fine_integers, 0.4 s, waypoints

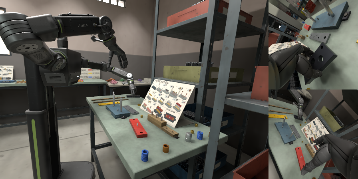R 424 -259 369, 0 0 -100, 70 71 0, 81, tips 13 -10 103, 18 89 104, 3 90 105, -11 90 102, -24 88 86. L 575 287 86, 25 1 -97, -4 100 0, 50, tips 14 -8 105, 20 -70 106, 6 -70 105, -8 -35 48, -18 -35 43. Base. Camera 451 -957 372, 11 98 -18, 99 -10 4
42364,-25884,36879,11901,29074,2,8060,1263,-1042,10328,1774,8903,10426,331,8966,10526,-1055,8999,10215,-2368,8790,8572,57509,28659,8635,-636,28925,130,4985,1352,-800,10472,2025,-7050,10555,568,-7041,10515,-824,-3481,4805,-1840,-3533,4319,0,0,0

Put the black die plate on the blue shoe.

42264,-25949,36892,11896,29065,-6,8060,1252,-1034,10329,1776,8898,10428,330,8961,10529,-1056,8989,10218,-2367,8783,8577,56016,21475,13119,4138,28685,-568,3486,1435,-4408,9474,1875,-5201,10262,444,-5099,9993,-823,-3598,4693,-1821,-3558,4291,9,-19,0
